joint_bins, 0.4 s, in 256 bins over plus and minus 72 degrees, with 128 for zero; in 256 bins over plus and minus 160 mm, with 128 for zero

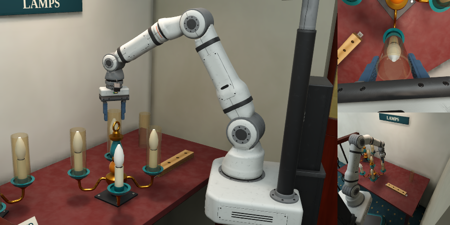R joints 15 25 98 0 57 45, 577 -136 279, 0 0 -100, 87 50 0, 58. Torso joints 517. Camera 92 1384 809, 16 -94 -30, -98 -18 4

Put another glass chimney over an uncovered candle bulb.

128 129 129 128 126 128 122 128
